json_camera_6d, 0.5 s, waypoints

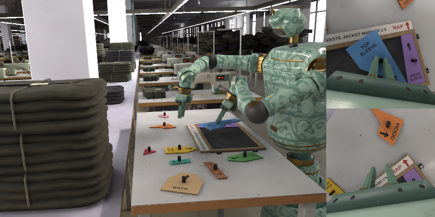R 95 35 1613, -11 95 28, 42 -21 88, 28. L 283 55 1540, -41 83 38, 37 -23 90, 13. Base. Camera 491, -3 -97 -23
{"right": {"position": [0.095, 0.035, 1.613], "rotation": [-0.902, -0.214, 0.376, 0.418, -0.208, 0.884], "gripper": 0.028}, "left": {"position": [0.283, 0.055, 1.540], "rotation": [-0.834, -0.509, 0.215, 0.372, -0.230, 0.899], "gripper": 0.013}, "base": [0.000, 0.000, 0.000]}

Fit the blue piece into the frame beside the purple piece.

{"right": {"position": [0.095, 0.036, 1.613], "rotation": [-0.902, -0.214, 0.376, 0.418, -0.208, 0.884], "gripper": 0.028}, "left": {"position": [0.284, 0.063, 1.613], "rotation": [-0.647, -0.585, 0.490, 0.700, -0.200, 0.685], "gripper": 0.000}, "base": [0.000, 0.000, 0.000]}
